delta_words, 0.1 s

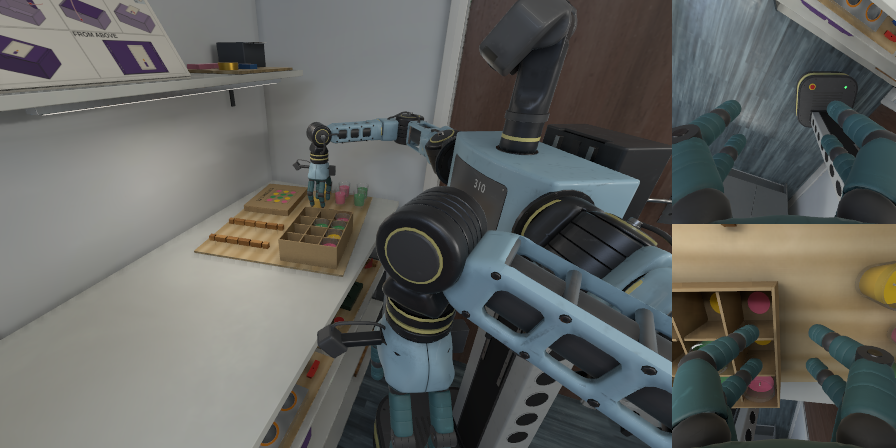R -52 443 989, 0 100 -1, 25 1 97, 43, tips 19 -30 131, 19 30 131, -19 30 131, -19 -30 131. L 76 346 210, 0 100 0, -8 0 100, 76, tips 19 46 131, 19 -46 131, -19 -46 131, -19 46 131. Base. Camera 555, 0 48 88, 100 -1 0

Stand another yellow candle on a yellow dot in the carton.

R left 11 down 3 away 82 tipaway 1 open 1t500500500i500500500m500500500r500499500 L right 0 tipaway 0 close 1t500500500i500500500m500499500r500500500 B500500500
